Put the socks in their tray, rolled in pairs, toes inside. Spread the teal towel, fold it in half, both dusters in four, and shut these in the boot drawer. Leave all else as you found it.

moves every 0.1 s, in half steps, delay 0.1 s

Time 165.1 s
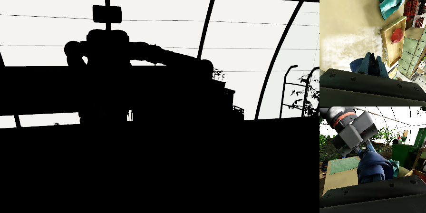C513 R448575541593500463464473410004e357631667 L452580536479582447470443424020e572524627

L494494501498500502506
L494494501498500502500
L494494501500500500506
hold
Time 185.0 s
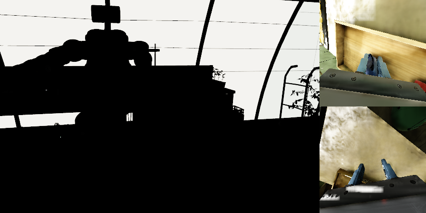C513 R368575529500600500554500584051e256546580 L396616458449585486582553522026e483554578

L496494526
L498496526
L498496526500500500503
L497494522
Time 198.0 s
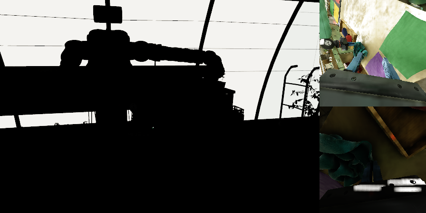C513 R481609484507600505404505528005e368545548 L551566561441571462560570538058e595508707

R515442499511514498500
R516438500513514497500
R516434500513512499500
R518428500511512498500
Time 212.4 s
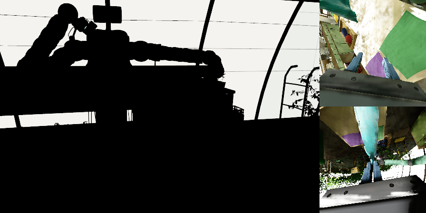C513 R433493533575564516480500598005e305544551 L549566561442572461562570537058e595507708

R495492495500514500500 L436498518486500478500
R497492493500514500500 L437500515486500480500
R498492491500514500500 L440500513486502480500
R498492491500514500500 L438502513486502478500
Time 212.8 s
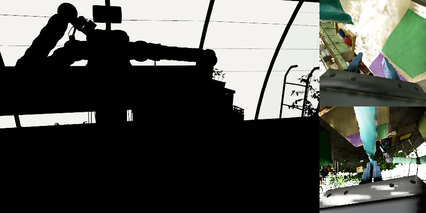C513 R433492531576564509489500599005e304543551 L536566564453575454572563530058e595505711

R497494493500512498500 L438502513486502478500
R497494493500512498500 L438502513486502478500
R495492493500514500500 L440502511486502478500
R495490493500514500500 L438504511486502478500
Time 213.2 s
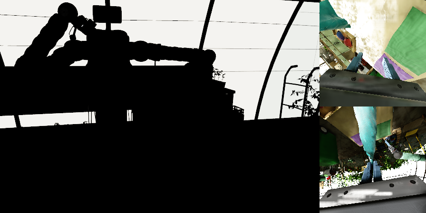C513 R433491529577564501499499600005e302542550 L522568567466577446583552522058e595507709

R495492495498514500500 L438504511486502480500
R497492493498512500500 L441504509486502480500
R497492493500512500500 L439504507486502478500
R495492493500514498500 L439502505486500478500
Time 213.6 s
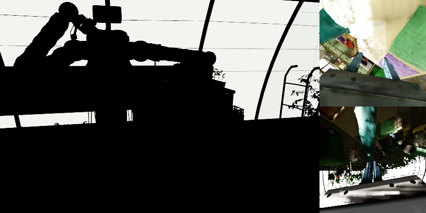C513 R433490528576564494508500600005e302541550 L510569569475576440589542516058e595511705

R495492495500514498500 L436502504484502478500e496542446
R495492495500514500500 L438502502481502483500
R495492495500514500500 L438502502478504487500
R497492495500514500500 L438506502476504490500
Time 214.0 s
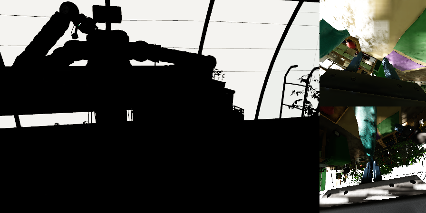C513 R433489526576564487518500598005e301539550 L498570569485571431595531511058e594519697

R497492495500514500500 L438506502474504490500
R497492493500514500500 L436506502474504490500
R495492493500512500500 L436506500476504488500
R495492495500512500500 L437508496476506488500
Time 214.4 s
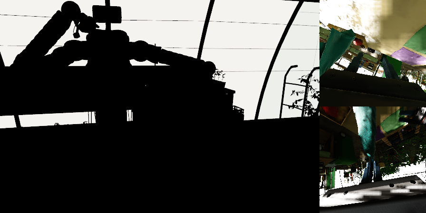C513 R433488524574564479528500596005e301538549 L485572569488558420597525503058e591531690

R495492495498514500500 L435510496476506490500
R495492495498514500500 L436512500476504490500e469574464
R495492495500514500500 L436510502474504490500e465574465
R495492495500514498500 L436510500474504490500e462574467
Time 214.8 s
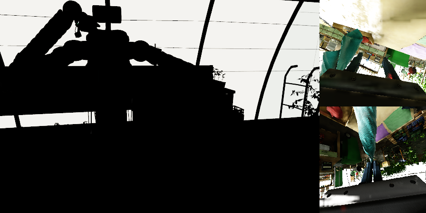C513 R432487522571564472537500593005e301536549 L472574568488545411598517496058e585546683

R497494495500514498500 L434512500476504490500
R497494495500514500500 L437512498476504488500
R495492495500514500500 L437514496474504488500
R495492495500514500500 L435516496474506490500
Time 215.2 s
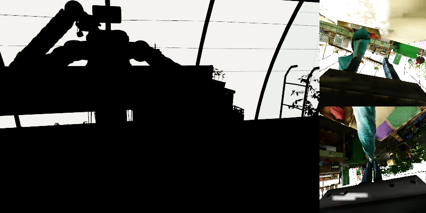C513 R432486521568564465546499589005e302535548 L459577568489529405599509491058e577562677

R495492495500512500500 L441512497477506491500e458556476
R496494499500508500500 L463506500487502495500e474530480
L485502501494500499500
L498498502
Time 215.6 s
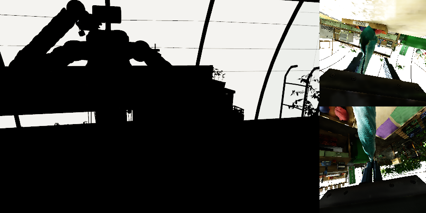C513 R432485519565564459554499584005e303533547 L448580567487514402599501487058e569574674

hold
hold
hold
hold
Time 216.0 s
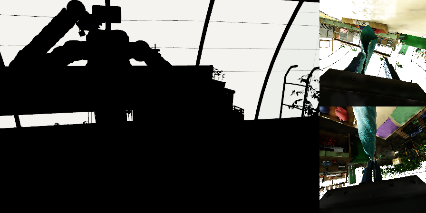C513 R432485519565564459554499584005e302533547 L448580567487514402599501487058e569574674

hold
hold
hold
hold
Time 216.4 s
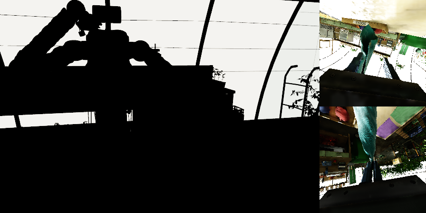C513 R431485519565564459554499584005e302533547 L448580567487514402599501487058e569574674

hold
hold
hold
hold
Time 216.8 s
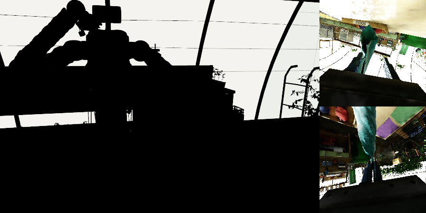C513 R432485519565564459554499584005e302533547 L448580567487514402599501487058e569574674

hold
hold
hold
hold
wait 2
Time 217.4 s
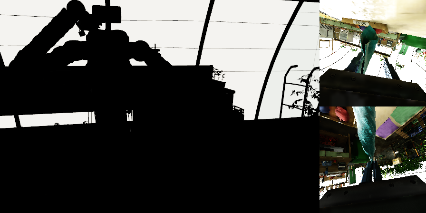C513 R432485519565564459554499584005e302533547 L448580567487514402599501487058e569574674

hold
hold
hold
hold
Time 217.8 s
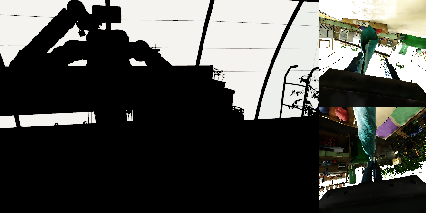C513 R432485519565564459554499584005e302533547 L448580567487514402599501487058e569574674

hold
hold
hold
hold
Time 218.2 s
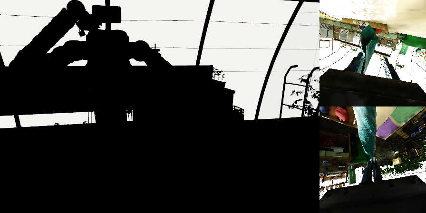C513 R432485519565564459554499584005e302533547 L448580567487514402599501487058e569574674

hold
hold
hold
L488498479498498500496
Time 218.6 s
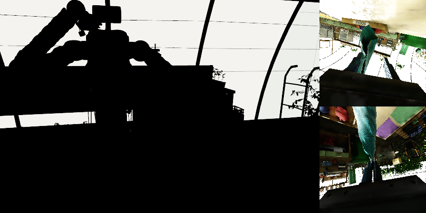C513 R432485519565564459554499584005e302533547 L448580567487514402599501487058e569574674

L477500458498494500500
L471500448498492500500
L472498451498492500496e461528446
L478498454498494500500e464522449
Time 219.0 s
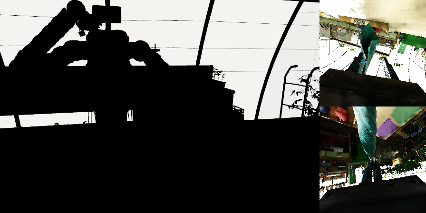C513 R431485519565564459554499584005e302533547 L443581557492512401600501492050e561581665

L481498457498494500496e467520454
L485500460498492500500e468520460
L488498462498494500496
L491500465498496500500
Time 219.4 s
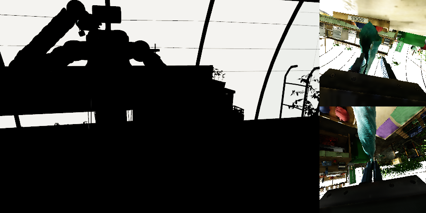C513 R431485519565564459554499584005e303533547 L440581548496511401600500496042e556584658

L493500468498498500496
L495500468
L495498468e490496471
L494500470
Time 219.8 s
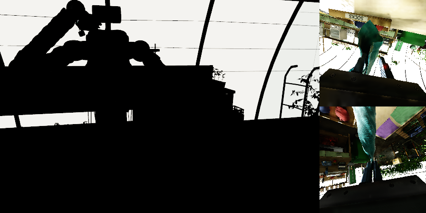C513 R431485519565564459554499584005e302533547 L439581541498510401600500498038e552586654

L496500472
L498500473
L499500475
L501500478
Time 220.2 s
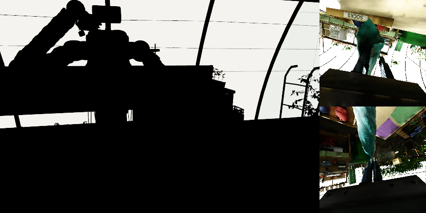C513 R431485519565564459554499584005e302533547 L438582534498510401600500498038e550585649

L502500480
L501500488e499492485
Le501492488
hold
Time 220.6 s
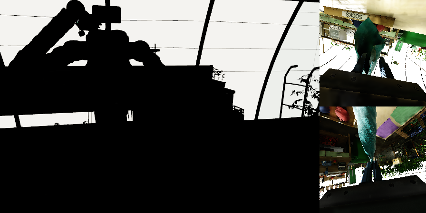C513 R431485519565564459554499584005e302533547 L439583530497510401600500497038e549585647

hold
hold
hold
L502496502
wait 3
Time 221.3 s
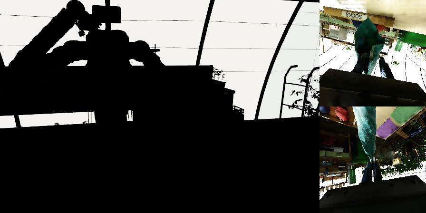C513 R431485519565564459554499584005e302533547 L439583531497510401600500497038e550584647

hold
hold
L500498502500500500462
hold
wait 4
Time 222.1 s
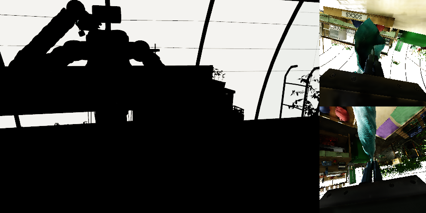C513 R431485519565564459554499584005e302533547 L439583531497510401600500497003e550584647

hold
hold
hold
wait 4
R493496503498494500500 L507494506507510497500
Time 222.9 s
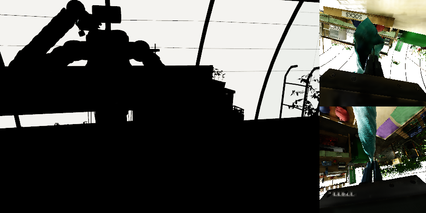C513 R431485519565564459554499584005e302533547 L439583531497510401600500497003e550584647

R487496503498490500500 L516492512513520497500
R483496504500488500500 L521488517517526498500
R484496507500488500500 L520488519517526496500
R483496504500488500500 L520486519517526496500
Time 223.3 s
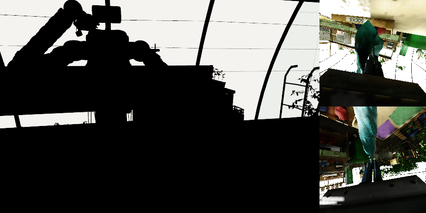C513 R429485519568564464548500588005e299534549 L442581533485520403599499484003e561573649

R479496503500488500500 L520486519517526498500
R479498503500488500500 L520484519517526498500e554414504
R476498505500488502500 L522482519515526495500e555404502
R476498507500486502500 L524480522516524491500e549402499
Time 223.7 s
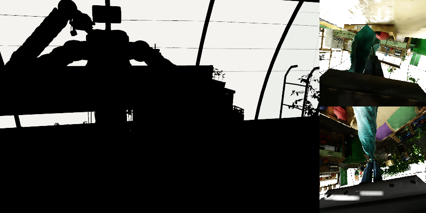C513 R425485520571564470540500592005e295535551 L447579536468532411594499466003e573555652

R474498506500486500500 L525478524519522488500
R472500508500484500500 L529474525519522488500
R470502507500484502500 L531470525520522486500
R469504509500484502500 L533468526520522486500
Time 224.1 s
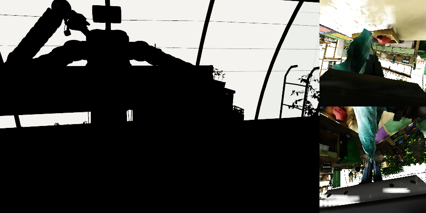C513 R420486521573565476531500595005e291536553 L452575541459544420588498453003e580540653

R467506509500484502500 L535466528520522486500
R465508511502484502500 L533464528520522486500
R465508511502484502500 L531462527520522486500
R465510511500484500500 L529464525519522488500e512402501
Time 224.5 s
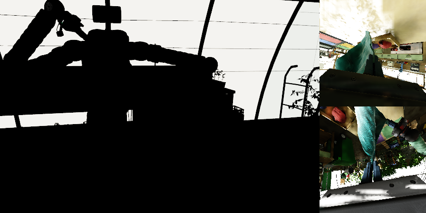C513 R414488522574566485520501598005e286538555 L460569546453558434580497440003e587518655

R465512511500484500500 L530464523520522486500
R467512511500484502500 L526466520518522486500
R467512511502484502500 L521466517518522486500
R467516511501486504500 L520468513518522484500
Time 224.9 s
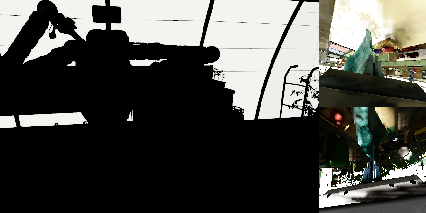C513 R406491524574567495507501600005e280541560 L467561551450572452568498427003e589497658

R467520511499488504500 L518470510515520481500
R466526513499488506500 L519472508513520480500
R466532515501488506500 L519472506513520480500
R465536517501488506500 L519470506513520480500
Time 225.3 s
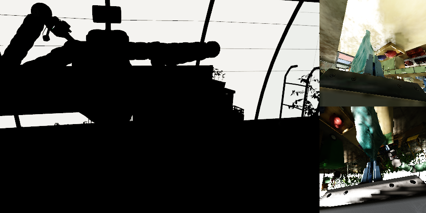C513 R400496526572569501497501600005e274543564 L472555553454582467557498418003e589491656

R466540515499488506500 L517472506513520480500
R466544515499490506500 L516470504511518480500e482470461
R470544516501490506500 L514470503511518480500e481468459
R474544517501488506500 L511470505513518480500e479470456
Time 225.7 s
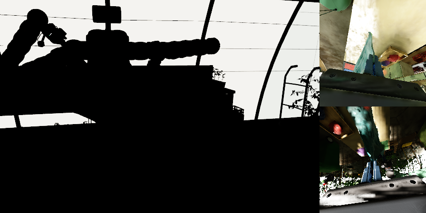C513 R393506529569572507490501599005e268546570 L475549553463591480545498411003e586484651

R476544517501488506500 L509470504513520480500
R478544516498490508500 L505470505509518479500
R480544514498494510500 L505470507507514479500
R482544514498496510500 L502470511506512481500
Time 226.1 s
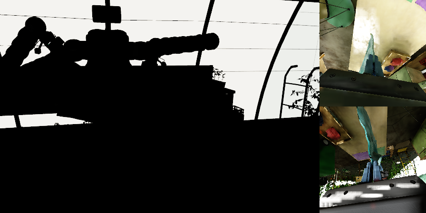C513 R388516532564576512482500598005e263548575 L477543554475596491533500405003e583478644

R484544517497496512500 L502468511506512481500
R486544517497494512500 L501468513504514480500
R487544513498496510500 L503468513504514480500
R492528508499498506500 L500480510505508487500
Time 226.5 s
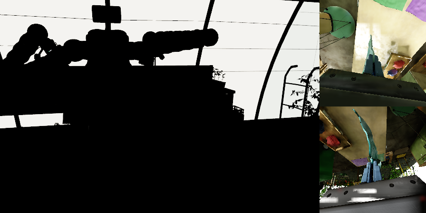C513 R385526535558581512478500598005e260550578 L478537556488599496524499403003e580472640

hold
L502498502500500500500
hold
hold
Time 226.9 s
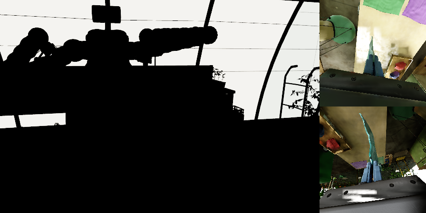C513 R384528535556582512478500598005e259550579 L478536556492600498522500402003e579471639

hold
R501496504
R503496503
R503496503 L500496502
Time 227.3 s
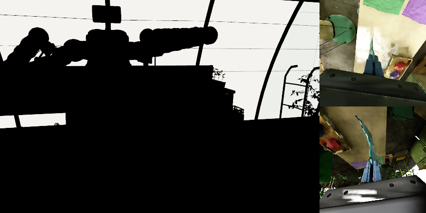C513 R384528535556582512478500598005e259550579 L478536556492600498522500402003e579471639

hold
hold
hold
hold
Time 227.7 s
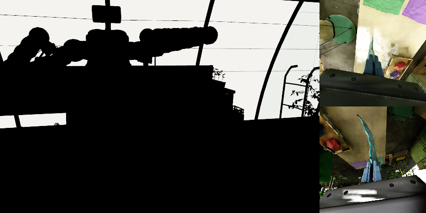C513 R385528535556582512478500598005e260550578 L478536556492600498522500402003e579471639

hold
hold
hold
hold
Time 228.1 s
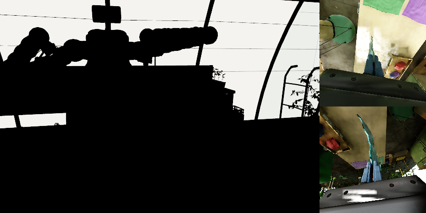C513 R385528535556582512478500598005e260550578 L478535556492600498522500402003e579471639

hold
hold
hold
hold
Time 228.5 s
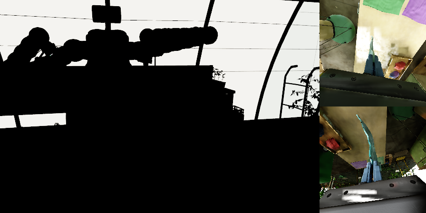C513 R385528535556582512478500598005e260550578 L478535556492600498522500402003e579471639

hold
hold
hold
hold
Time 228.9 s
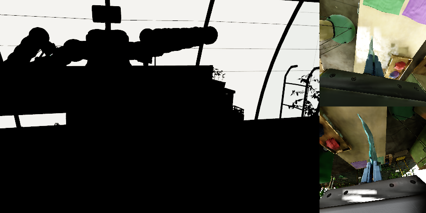C513 R385528535556582512478500598005e260550578 L478536556492600498522500402003e579471639

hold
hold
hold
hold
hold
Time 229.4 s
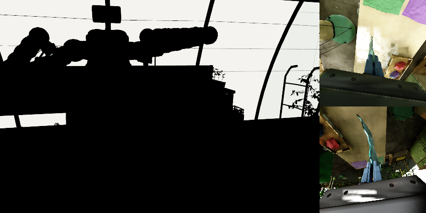C513 R385528535556582512478500598005e260550578 L478535556492600498522500402003e579471639

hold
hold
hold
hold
R511500486500500502500 L517498487e495498493
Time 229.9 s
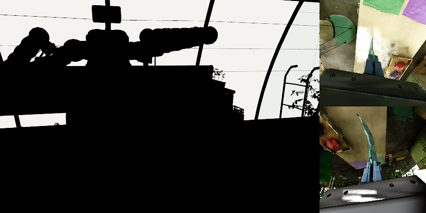C513 R385528535556582512478500598005e260550578 L478535556492600498522500402003e579471639

R522502468 L533498471
R528504459500500502500 L541500462500502498500
R528504459500500502500 L541502462
R525502461500500502500 L539500464498500498500
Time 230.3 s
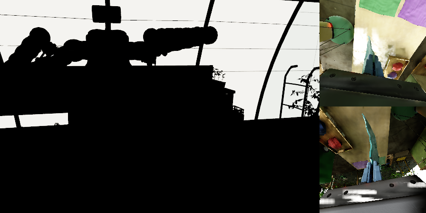C513 R389529528555583513478500598005e265550574 L484536550492600499522501402003e579471639

R523502462 L537498463498500498500
R525502463498500502500 L535498465e490502481
R525506463 L535500465500500498500
R525506463500500502500 L533502464
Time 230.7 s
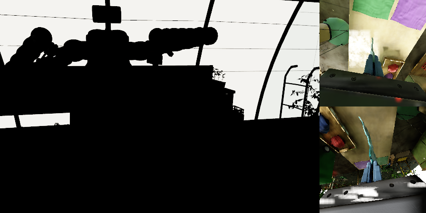C513 R395531519554583512478500597005e272551569 L492537541493600499522500402003e579472638

R525504461500500502500 L533504462500502498500
R528506459 L532502460
R528506457 L532504458498500498500e486504472
R531506456 L532506458e484504470
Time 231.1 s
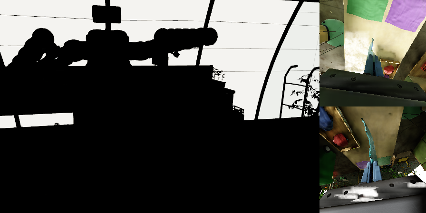C513 R400533510553584513477500597005e280551564 L500538532494600499521501402003e578473636

R531506456 L532504456e483506467
R531506456 L532506456
R531506456 L531508456
R530508460 L528508459
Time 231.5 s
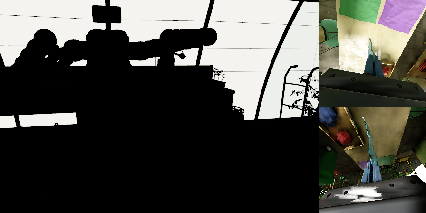C513 R408535499553584513477500597005e290550558 L508540521495600499522500402003e576474631

R524510465 L524510465
R520510474 L518512473
R514512483 L513512480
R510516490498502500500 L509514488e487508477
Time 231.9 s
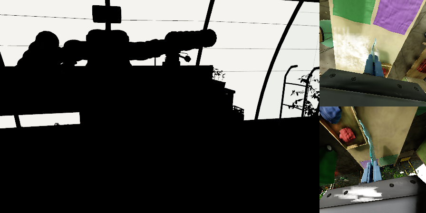C513 R413538493553584513477500597005e296550556 L512544515495600499522500402003e574476628

R506518493496502499500 L506518493496502499500
R503522495494500499500 L505520495494502499500
R503524497494500499500 L505524495494500499500
R502526498494500499500 L503526497494500499500
